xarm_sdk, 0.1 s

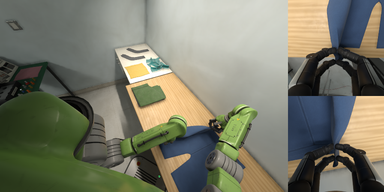R 576 -304 899, 5 7 -100, 74 66 9, 0, tips 18 -9 144, 18 5 142, -18 7 143, -18 -9 144. L 329 3 940, 6 8 -100, -71 -69 -10, 0, tips 18 10 145, 18 -6 143, -18 -7 144, -18 8 144. Base. Camera 108 42 1603, 55 28 -79, 45 -89 0
right.set_servo_cartesian([575.5, -303.7, 898.8, 175.0, -1.0, 131.7])
right.set_gripper_position(0)
right.move_thumb(18.4, -9.3, 144.2)
right.move_index(18.4, 5.0, 142.1)
right.move_middle(-18.4, 6.7, 143.1)
right.move_ring(-18.4, -9.3, 144.1)
left.set_servo_cartesian([329.1, 3.5, 939.9, -174.4, 1.0, -45.6])
left.set_gripper_position(0)
left.move_thumb(18.4, 10.0, 144.9)
left.move_index(18.4, -6.0, 143.0)
left.move_middle(-18.4, -7.0, 144.2)
left.move_ring(-18.4, 7.8, 144.0)
base.move(0.0, 0.0, 0.0)

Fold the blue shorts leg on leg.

right.set_servo_cartesian([572.1, -307.7, 899.7, 174.7, -1.0, 131.7])
right.move_thumb(18.4, 10.0, 133.5)
right.move_index(18.4, -19.6, 127.4)
right.move_middle(-18.4, -20.9, 126.7)
right.move_ring(-18.4, 19.6, 126.9)
left.set_servo_cartesian([325.6, -0.5, 941.3, -174.0, 1.0, -45.6])
left.move_thumb(18.4, -12.0, 132.9)
left.move_index(18.4, 21.0, 126.0)
left.move_middle(-18.4, 22.1, 125.9)
left.move_ring(-18.4, -20.6, 126.7)
base.move(-26.4, -34.0, 1.3)
